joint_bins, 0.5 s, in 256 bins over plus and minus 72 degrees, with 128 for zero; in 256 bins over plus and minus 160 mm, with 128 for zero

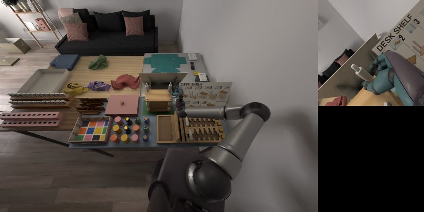R joints 23 84 59 114 -10 -64 21, 566 298 230, 43 87 -24, 89 -45 0, 21, tips 15 22 124, 15 73 125, 7 43 74, -10 40 66, -21 39 59. Torso joints 797. Camera 7 180 869, 49 20 -84, 38 -92 0

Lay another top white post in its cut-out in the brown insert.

126 129 128 125 129 128 128 58 128 130 128 128 125 129 128 128 128 128 128 128 128 128 128 128
